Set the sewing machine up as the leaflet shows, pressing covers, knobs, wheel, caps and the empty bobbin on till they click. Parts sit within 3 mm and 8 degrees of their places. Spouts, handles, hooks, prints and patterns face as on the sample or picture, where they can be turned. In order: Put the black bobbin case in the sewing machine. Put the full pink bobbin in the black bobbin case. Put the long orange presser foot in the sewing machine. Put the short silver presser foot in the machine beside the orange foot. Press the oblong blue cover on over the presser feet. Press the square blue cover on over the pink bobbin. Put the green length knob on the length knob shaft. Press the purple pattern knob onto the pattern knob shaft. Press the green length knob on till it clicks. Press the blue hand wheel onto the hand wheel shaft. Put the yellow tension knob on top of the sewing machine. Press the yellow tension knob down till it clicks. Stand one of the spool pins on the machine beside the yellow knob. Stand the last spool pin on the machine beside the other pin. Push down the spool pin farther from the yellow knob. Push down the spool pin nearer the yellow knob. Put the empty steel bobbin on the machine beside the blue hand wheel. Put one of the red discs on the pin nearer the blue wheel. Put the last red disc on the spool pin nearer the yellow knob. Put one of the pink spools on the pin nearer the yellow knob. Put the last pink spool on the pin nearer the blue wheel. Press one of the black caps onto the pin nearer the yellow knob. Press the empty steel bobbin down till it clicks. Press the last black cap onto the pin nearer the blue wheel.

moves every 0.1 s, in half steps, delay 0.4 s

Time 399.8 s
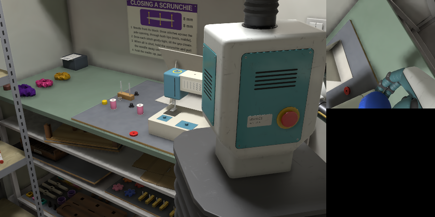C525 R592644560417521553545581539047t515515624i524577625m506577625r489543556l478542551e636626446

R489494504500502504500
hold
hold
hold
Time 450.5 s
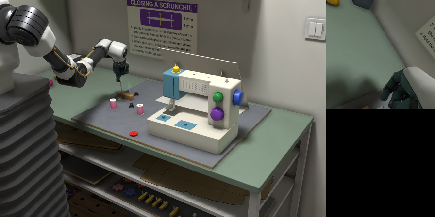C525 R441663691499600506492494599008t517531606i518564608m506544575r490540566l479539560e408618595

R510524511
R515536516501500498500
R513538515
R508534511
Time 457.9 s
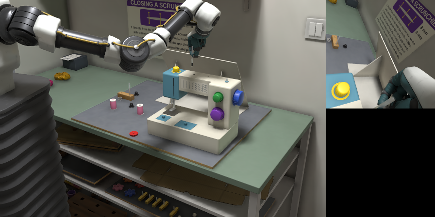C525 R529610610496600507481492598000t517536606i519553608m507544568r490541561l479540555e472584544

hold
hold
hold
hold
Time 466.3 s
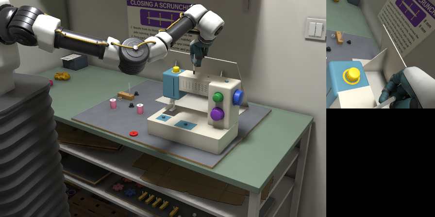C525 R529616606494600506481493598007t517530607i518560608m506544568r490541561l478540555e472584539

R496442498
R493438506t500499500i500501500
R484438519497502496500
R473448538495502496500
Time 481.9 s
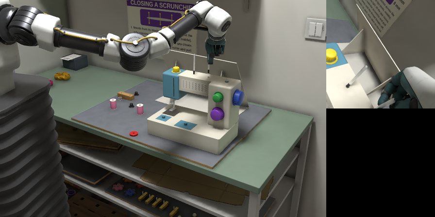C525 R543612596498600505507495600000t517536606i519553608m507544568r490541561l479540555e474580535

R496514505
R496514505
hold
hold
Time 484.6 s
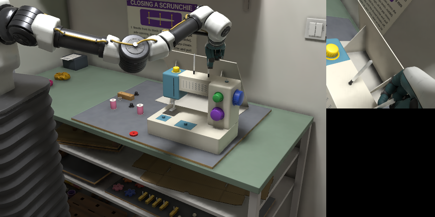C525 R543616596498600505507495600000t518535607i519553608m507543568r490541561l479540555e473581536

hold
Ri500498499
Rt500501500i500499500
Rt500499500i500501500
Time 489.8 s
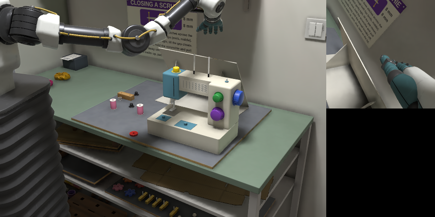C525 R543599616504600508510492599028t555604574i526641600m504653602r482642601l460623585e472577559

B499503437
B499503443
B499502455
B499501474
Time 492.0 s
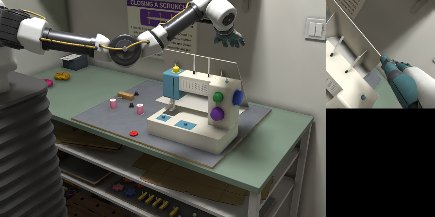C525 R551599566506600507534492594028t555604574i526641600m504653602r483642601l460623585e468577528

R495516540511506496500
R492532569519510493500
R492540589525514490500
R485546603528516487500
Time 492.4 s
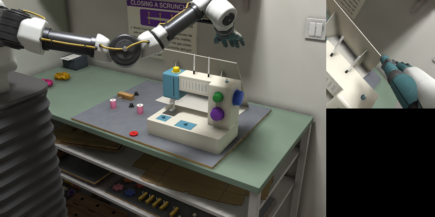C525 R551599566506600507534492594028t555604574i526641600m504653602r483642601l460623585e468577528

R481546606528516487500
R473550600530518488500
R471552590530518488500
R472552564527516489500r500499500
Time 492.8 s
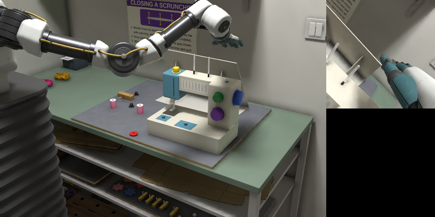C525 R551604577510598516539481590028t555604574i526641600m504653602r483642601l460623585e465585527

R480540537519512491500r500503496
R487526514
R493508506504502497500
hold
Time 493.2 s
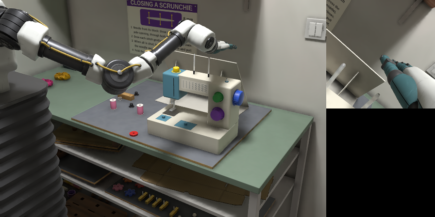C525 R548614597521592532547462580028t555604574i526641600m504653602r483642601l460623585e459599526

hold
hold
hold
hold
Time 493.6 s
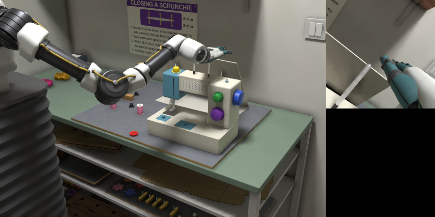C525 R546620602526588539549453573028t555604574i526641600m504653602r483642602l460623585e455605525

R498494499
hold
R498494499
hold
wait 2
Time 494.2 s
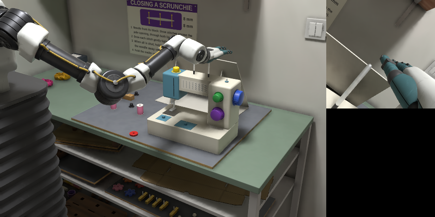C525 R546620603526588539549453573029t555604574i526642600m504653602r483642601l460623585e455605525

hold
hold
R496510498
R496524500
R496530500
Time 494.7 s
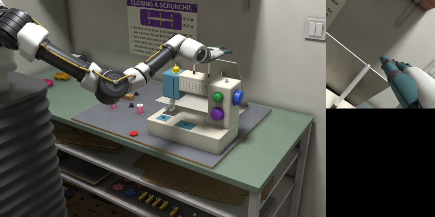C525 R546620602526588539549453573029t555604574i526642599m504653602r483642601l460623585e455605525

R497522501r500499500
R496520500r499503496
R496526500
R496532500
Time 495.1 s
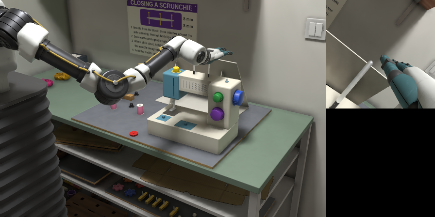C525 R546622602526588539549453573029t555604574i526642599m504653602r483642601l460623585e455606525

R497536501
R497534501r500503496
R496540500
R496542500
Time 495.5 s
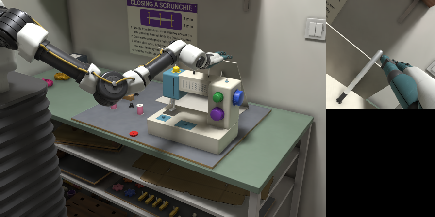C525 R546626602527588539549453573029t555604574i526642599m504653602r483641602l460623585e454607526

hold
R499540502
hold
hold
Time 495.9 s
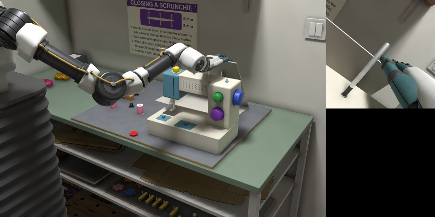C525 R546628602527588539549452573029t555604574i526642599m504653602r483642601l460623585e454607527

hold
hold
hold
R496536503
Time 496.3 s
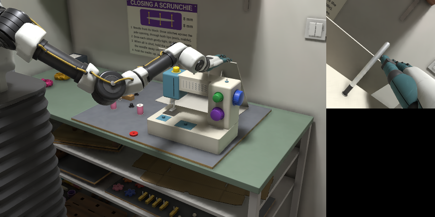C525 R546628602527588538549453574029t555604574i526642599m504653602r483642601l460623585e454607528

R496522503
R496504503
R498482504
R496462503
R494438504504502500500
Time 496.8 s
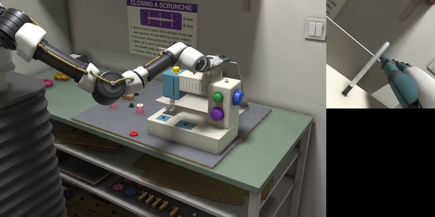C525 R546628602527589538549454574029t555604574i526642599m504653602r483642601l460623585e454607528

R488422503504502502500
R471412502506502496500
R450408499507498490500
R425418489500492485500
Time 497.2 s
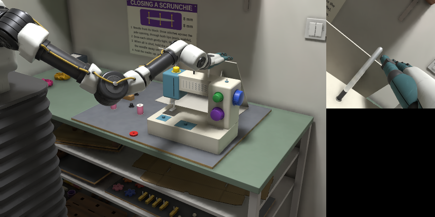C525 R547625602526589538549454574029t555604574i526642599m504653602r483642601l460623585e454607526

R415436484493488488500
R430482494489492495500
R458528514492498503500
R494564537498504510500
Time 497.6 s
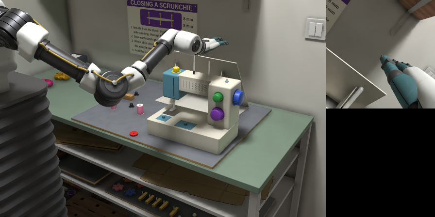C525 R541609603529586541548450572029t555604574i526642599m504653602r483642601l460623585e455605521

R515574553504506511500
R517564554505506509500
R509546542504504506500
R501520522
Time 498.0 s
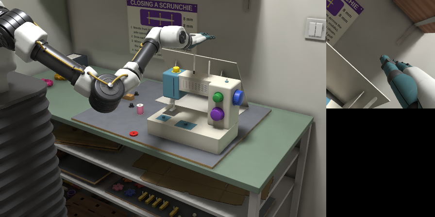C525 R530608602530588538544452576029t556604574i526642599m504653602r483642601l460623585e454604511

hold
hold
hold
hold
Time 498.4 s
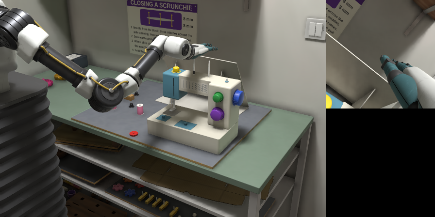C525 R533619612526588539549453574029t556604574i526642599m504653602r483642601l460623585e450612526

hold
R497496501
hold
hold
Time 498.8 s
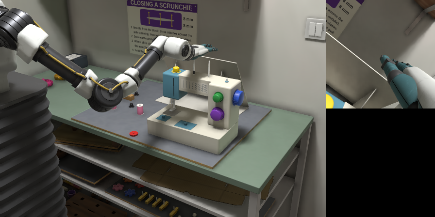C525 R533620612526588539549453573029t556604574i526642599m504653602r483642601l460623585e450613527

R497508501
R497522501
R497530501
R496524498
R496522498
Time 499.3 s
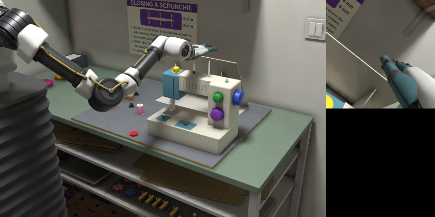C525 R533620612526588539549453573029t556604574i526643598m504653602r483642601l460623585e450613527

R495526497
R496532498
R496538498i500502498
R497542501
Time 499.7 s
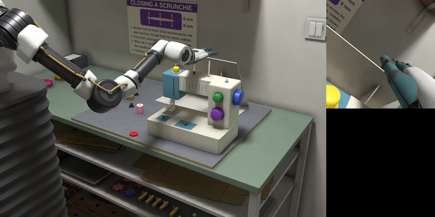C525 R533624612526588539549453573029t556604574i526643598m504653602r483642601l460623585e449614528

R497542501i500502497
R497542501
Ri500499500
Ri500499501
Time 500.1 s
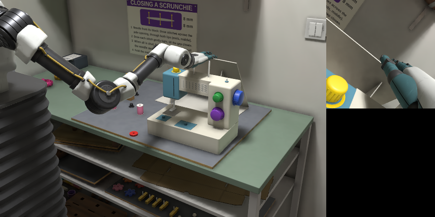C525 R533628612526588539549453573030t556604574i527644597m504653602r483642601l460623585e448615527

hold
hold
Rr500499500
Rr500503496
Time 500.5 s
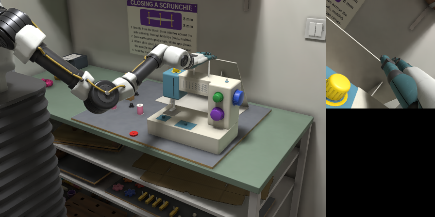C525 R532628612527588539549453574030t556604574i527644596m504653602r483642601l460623585e447615528

hold
hold
hold
hold
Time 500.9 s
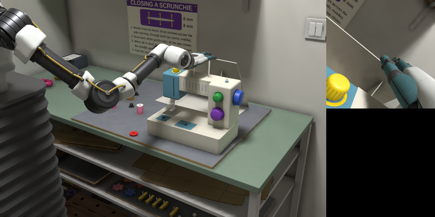C525 R533628612527588539549453574030t556604574i526644596m504653602r483640603l460623585e448615528

hold
hold
R499522502
R499502502
R499478502
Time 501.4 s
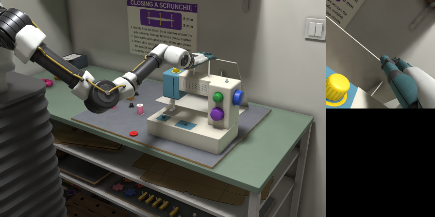C525 R533628612527588538549453574030t556604574i526644596m504653602r483642601l460623585e448615528

R498454504
R496432503
R493422501
R492422498
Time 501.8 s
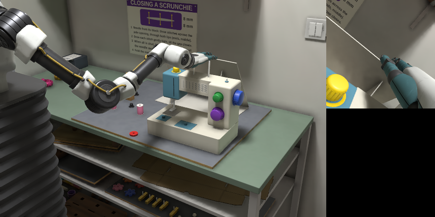C525 R533628611525589538549454574030t556604574i526644596m504653602r483642601l460623585e448615528

R496424498
R503428499498498499500
R509428500494496499500
R512440499491494500500
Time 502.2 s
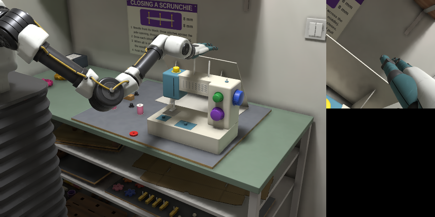C525 R533617612526588539549453573030t556604574i526644596m504653602r483642601l460623585e450612527

R509452500491492500500r500499500
R504472500493494501500r499503496
hold
R496494498
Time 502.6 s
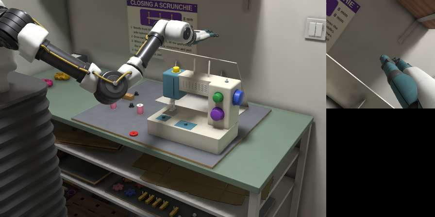C525 R535603612525590537548455576030t556604574i526644596m504653602r483642601l460623585e455605531

hold
Rr500503496
hold
hold
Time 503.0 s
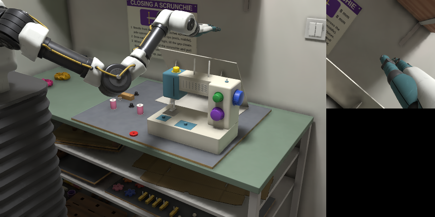C525 R535600612524591535546458579030t556604574i526644596m504653602r482642602l460623585e457603534

Rt510493505i500495506m500498503
Rt523468521i499485515m501487512r501478515l500492508
Rt514438538i498471523m502473519r504429516l505461519
Rt481415545i498470520m502460519r507403483l515426503
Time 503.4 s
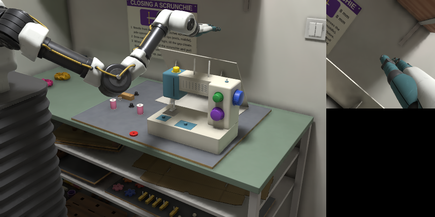C525 R535599611524591535546458578030t556604574i526644596m504653602r483642601l460623585e457603533

Rt443414530i499481512r506427452l517428469
Ri499488505m500482504r504469450l506457458
Rt470471500m500492501l505488472
Rt488489497r500500492l504500493
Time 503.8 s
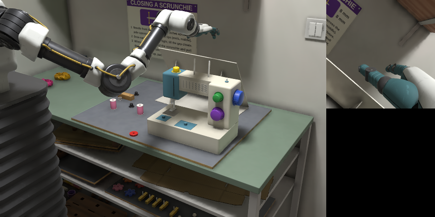C525 R535599611524591535546458578051t576561603i525623616m506633618r485592622l464598602e457603534

Rt494496498r500500498l502501496
Rt495498499
R496488500498496499500t497514501i500491500m500488500
R496472500494492499500t499516502
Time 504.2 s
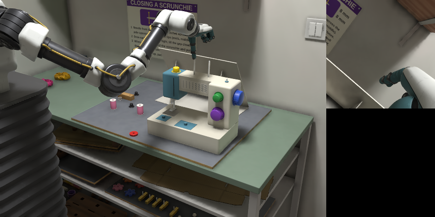C525 R535599611524591535546458578096t521491624i524602625m506607625r490540567l477538563e457603533

R487454494489482499500i500492499m500489500
R471442486484474501500i500492499m500488500
R454444470479470501500t500503498i500490500m500488500
R441458451474470503500t500507499i500488500m500488500
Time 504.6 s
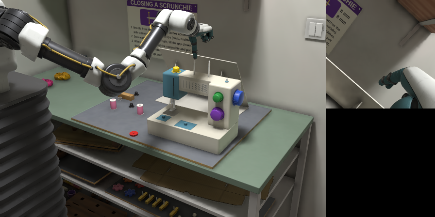C525 R535599611523591534545459579089t515494624i523596627m506600626r490540566l479539560e457603534

R436482430470472503500t500510500i500488500m500488500
R433502416464476505500t500511500i500488500m500488500
R435518408462482506500t500511500i500495500m500495500
R438524407459486507500t500510500i500495500m500494500
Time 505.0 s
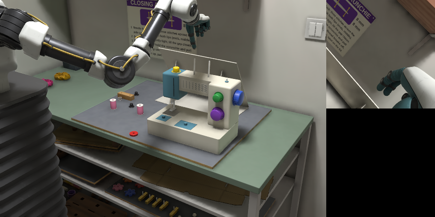C525 R530590608518594527531468589064t515505625i523585626m506585626r490540566l479539560e460596535

R439528408457490506500t500501499m500497499r500500499
R442528411457492506500t501507498i500492499m500492498r500500498l500500498
R445528415457492506500t500502500i500498500m500498500r500501500l501500500
R446524417457494506500t500510499i500496499m500497499r500500499l500500499
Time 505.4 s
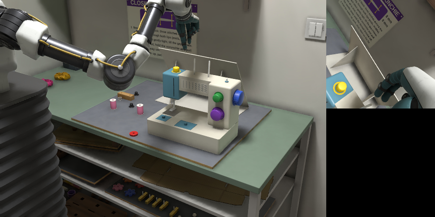C525 R518591591513599507518490598039t515519625i523573626m506573626r490540566l479539560e462592523

R449522421458494505500t500499501i500501500m500501501r500500501l500500501
R450518423458496505500t500499500i500502500m500502500
R451514426458496505500m500503501
R453510431460496506500t500499500
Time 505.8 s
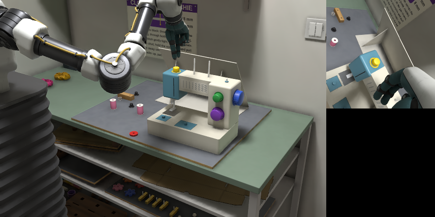C525 R506597572509597477512521597027t515525624i523567625m506568625r490540565l479539559e461585504

R461506442465496504500
R469504457472498503500
R479500475481500502500
R489500490
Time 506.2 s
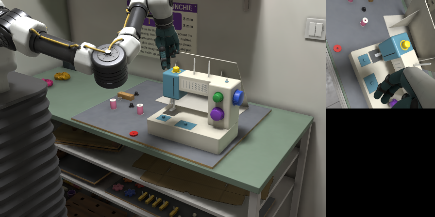C525 R498600558508589455509544589030t515524624i523569625m506570625r490540566l479539559e460577495

hold
hold
hold
hold
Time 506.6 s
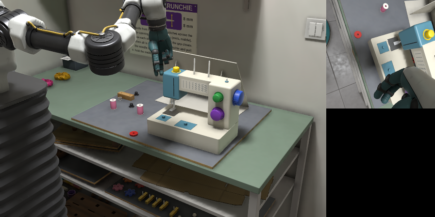C525 R493601550507581441507559581030t515524624i523569625m506570625r490540566l479539559e459566488

hold
hold
hold
B500499504
B499497511
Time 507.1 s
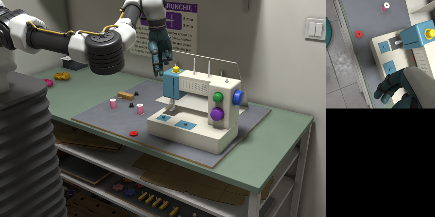C525 R493601549506580441507559581030t515524624i523569625m506570625r490540566l479539559e459565488

B498494521
B497492531
B497489541
B497487550
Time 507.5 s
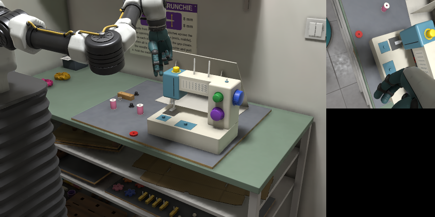C525 R493601550506580441507559581030t515524624i523569625m506570625r490540566l479539559e459565488

B496484558
B496483565
B495481571
B495479576
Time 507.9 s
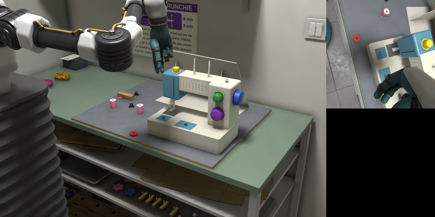C525 R495601561512580442498559581030t515524624i523569625m506570625r490540566l479539559e469565498

B495478581
R499496502 B495477584
B495477587
B494477586
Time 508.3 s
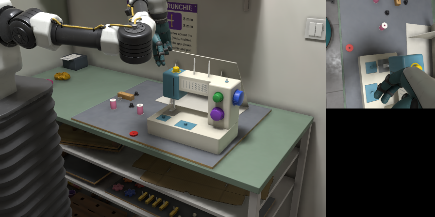C525 R496601580521580445486559580030t515524624i523569625m506570625r490540566l479539559e479565512

B495477585
B495477584
B495479580
B495480576
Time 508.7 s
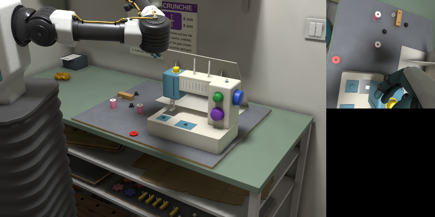C525 R492601607534580451467559574030t515524624i523569625m506570625r490540566l479539559e492565537

B495481573
B496482565
B496485558
B497486551
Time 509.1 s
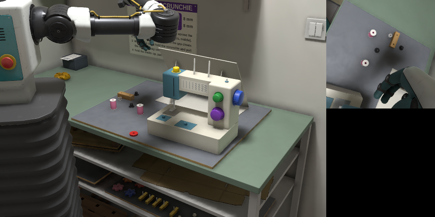C525 R482601633544580461451559564030t515524624i523569625m506570625r490540566l479539559e498565564

B497489542
B497491531
B498495522
B499497512
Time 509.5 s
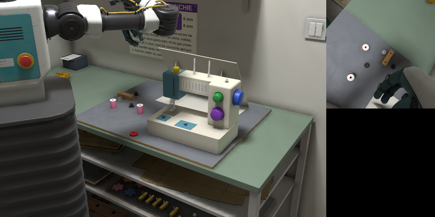C525 R469601651551580470439559553030t515524624i523569625m506570625r490540566l479539559e498565587

hold
hold
hold
hold
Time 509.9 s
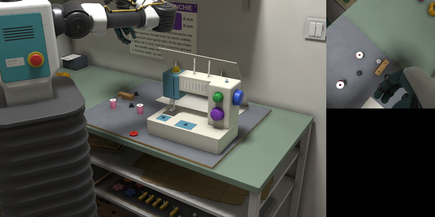C525 R461601660554580475434559547030t515524624i523569625m506570625r490540566l479539559e496565600

hold
hold
hold
hold
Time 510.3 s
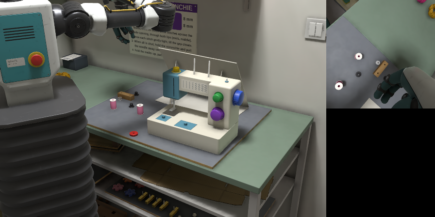C525 R460601660554580475434559547030t515524624i523569625m506570625r490540566l479539559e496565600

hold
hold
hold
hold
hold
